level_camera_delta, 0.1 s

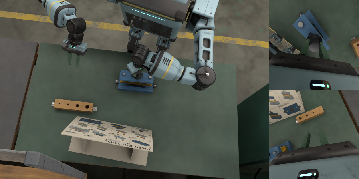R -243 1281 604, -14 82 -56, -96 1 26, 30. L 89 1318 578, 1 100 1, -85 1 -53, 32. Base. Camera 2349, 5 94 34, 100 -5 0

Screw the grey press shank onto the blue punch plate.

R500500500 L500503500500500500468 B500500500
